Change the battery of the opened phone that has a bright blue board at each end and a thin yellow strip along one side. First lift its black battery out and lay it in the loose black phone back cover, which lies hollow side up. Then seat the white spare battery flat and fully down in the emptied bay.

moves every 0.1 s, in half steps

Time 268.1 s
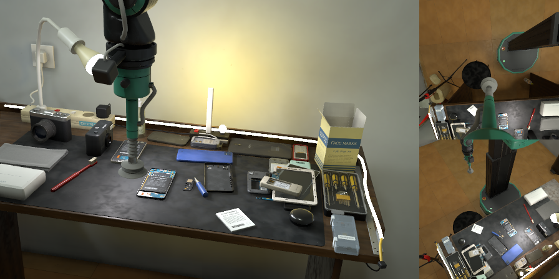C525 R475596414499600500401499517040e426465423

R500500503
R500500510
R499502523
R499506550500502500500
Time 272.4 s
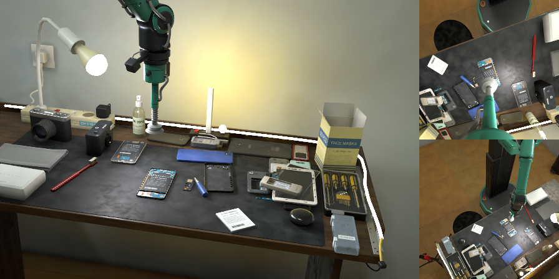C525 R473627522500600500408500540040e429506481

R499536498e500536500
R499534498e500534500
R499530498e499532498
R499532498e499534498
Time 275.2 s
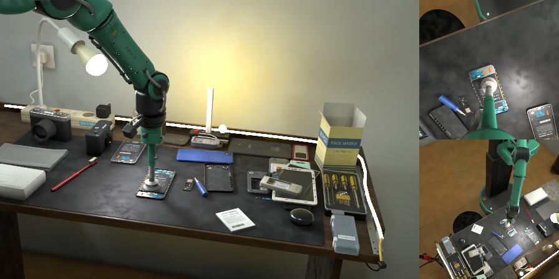C525 R472663520500600500408500540000e431539482

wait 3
R503504500
hold
hold
R501488502
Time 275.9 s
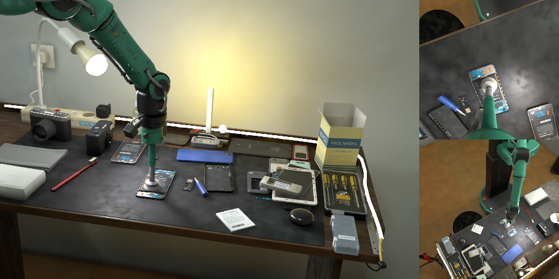C525 R472663520500600500408500540000e431539482

R506470501
R529448506502496496500
R557440511504492492500
R590454517507488490500
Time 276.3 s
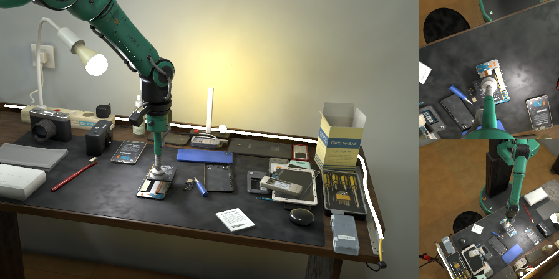C525 R476655521502600501407502538000e431534479

R613480521508486487500
R623498521507486485500
R618506522507488485500
R599516518506490488500
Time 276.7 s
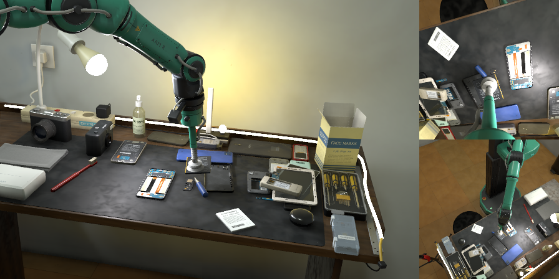C525 R502651525511599508404509528000e439546478

R576526515506492491500
R544528510503496493500
R517526507
R506516505
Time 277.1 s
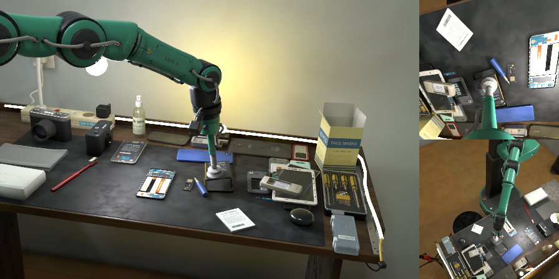C525 R512656527515598511404512525000e442560477

hold
hold
hold
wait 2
R506504505
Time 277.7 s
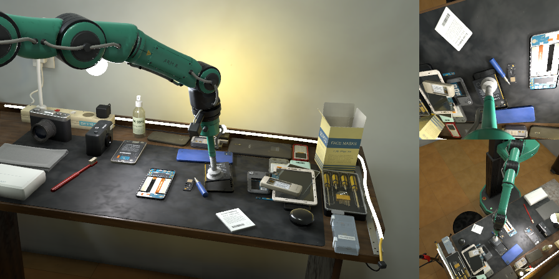C525 R512657527516598511404513525000e442561477

R509506509
hold
hold
hold
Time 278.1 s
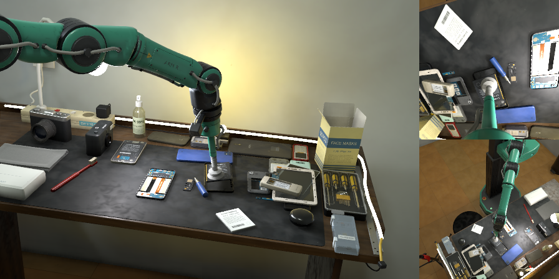C525 R512657527516598511404513525000e442563478

hold
R507508503
R507514503500502500500
R508520501
R508520501501502502500
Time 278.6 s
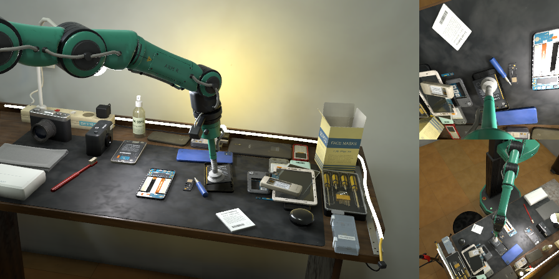C525 R513659527516598511404513525000e442566478

R506522501
R507516503
R506512505
hold
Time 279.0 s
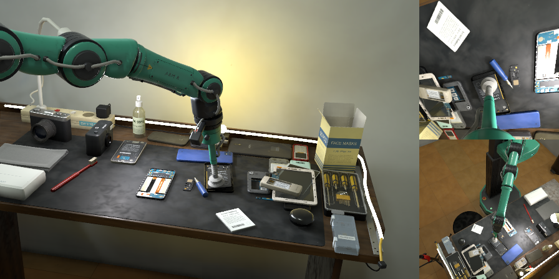C525 R513662527515598511404512526000e442570477

R506506505
hold
hold
R505506504500500500530
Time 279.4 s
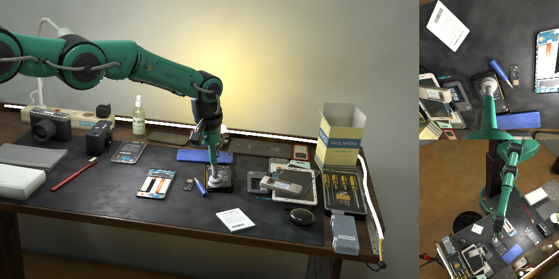C525 R513662527515598511404512526000e442571477

hold
hold
hold
hold
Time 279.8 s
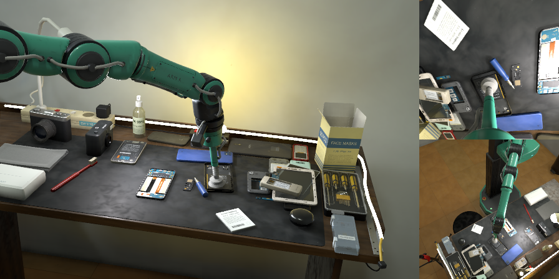C525 R514664528515598511404512526040e442569477

hold
hold
R499498498
hold
hold
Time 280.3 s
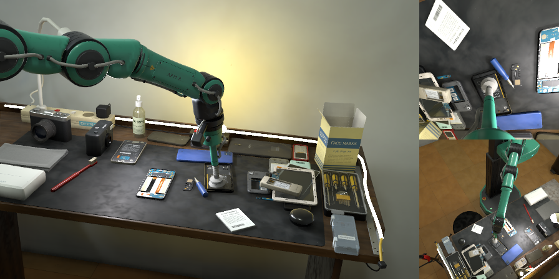C525 R514663528515598511404512526040e442569477

hold
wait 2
R499484498
R500468493500498500500
R505452469497490500500
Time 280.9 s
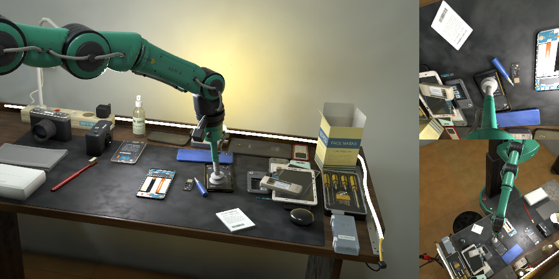C525 R514660527515598511404512525040e442565477

R509450437493480500500
R517462410490468503500
R520484393487460506500
R522498386487460506500
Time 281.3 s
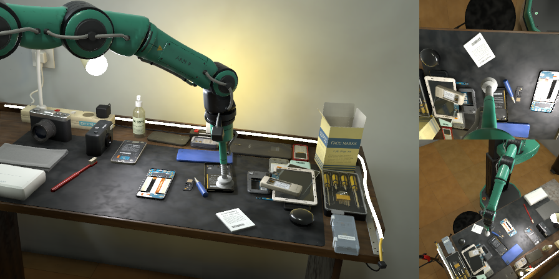C525 R518653507510599507401510499040e446553470

R521500392489462505500
R519506408491470504500
R512514430492480503500
R506516459496490501500
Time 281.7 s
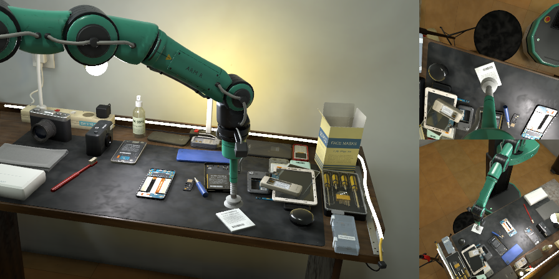C525 R522656489506600503402507479040e450553461

R501516484
R499512496
hold
hold
hold
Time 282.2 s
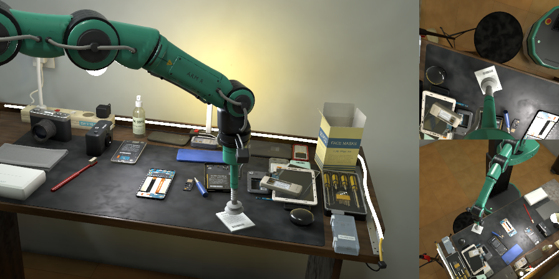C525 R522658488506600503402507479040e450555460

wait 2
R497496500
R493494497
R492494496
R493496497
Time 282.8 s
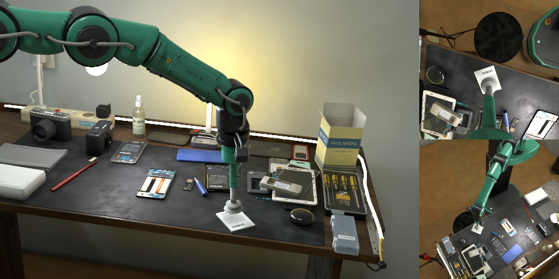C525 R522657488507600503402507479040e450553460

hold
hold
R499508498500500500460
R499518496
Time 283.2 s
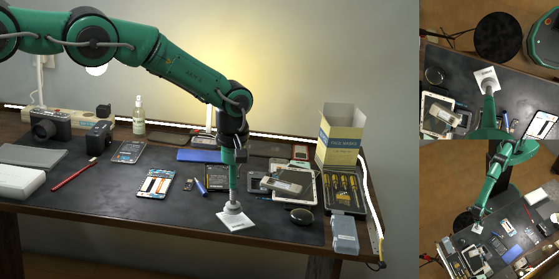C525 R522658488506600502402507479040e450554460

R499526496
R499528496
R499522498
R500512500
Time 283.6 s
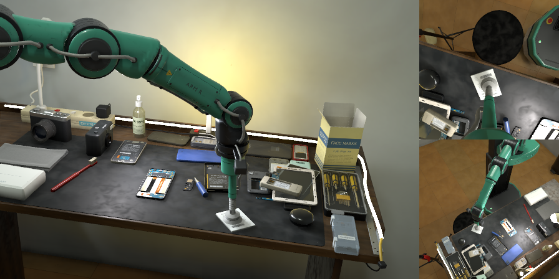C525 R522664487506600502402507479000e451559460

hold
hold
hold
hold
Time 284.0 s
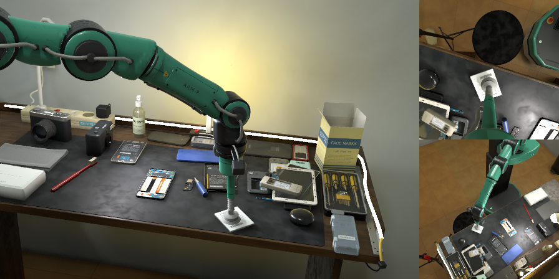C525 R521664487507600503403507479000e451560460

hold
hold
R503488500
R498470504
